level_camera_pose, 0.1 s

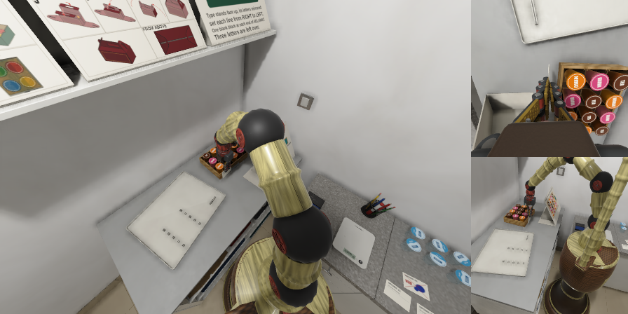R -55 792 595, 2 100 7, -78 -3 63, 0. Base. Camera 1752, 0 76 66, 100 0 0
R486698399502600507422497563000 B500500500

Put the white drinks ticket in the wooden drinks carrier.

R493697411503599510425496566000
